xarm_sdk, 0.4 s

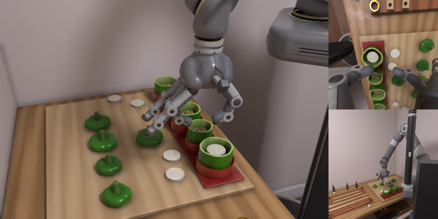R 251 398 161, 2 1 -100, 82 58 2, 46, tips 0 -36 158, 30 124 157, 0 33 160, -30 124 157. Base. Camera 62 1021 569, 36 -79 -50, -91 -41 -1
arm.set_servo_cartesian([250.8, 398.0, 160.9, 178.9, 0.1, 125.2])
arm.set_gripper_position(254)
arm.move_thumb(0.0, -35.6, 158.1)
arm.move_index(30.3, 124.4, 156.9)
arm.move_middle(0.0, 33.3, 160.1)
arm.move_ring(-30.3, 124.3, 157.4)
base.move(0.0, 0.0, 0.0)

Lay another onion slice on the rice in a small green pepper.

arm.set_servo_cartesian([286.4, 425.2, 131.5, 179.1, 0.2, 141.4])
arm.set_gripper_position(258)
arm.move_thumb(0.0, -35.6, 158.2)
arm.move_index(30.3, 124.1, 157.2)
arm.move_middle(0.0, 33.4, 160.1)
arm.move_ring(-30.3, 124.6, 157.4)
base.move(0.3, 0.0, 0.0)
